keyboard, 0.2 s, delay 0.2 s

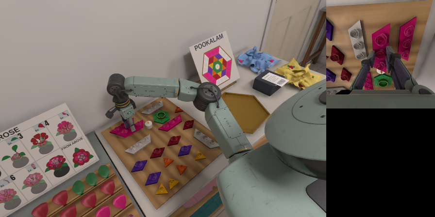R -235 679 618, 0 100 1, -57 -1 82, 27. Base. Camera 761, -8 68 72, 99 12 0

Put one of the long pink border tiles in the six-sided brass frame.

> d45 w9 e8 x27
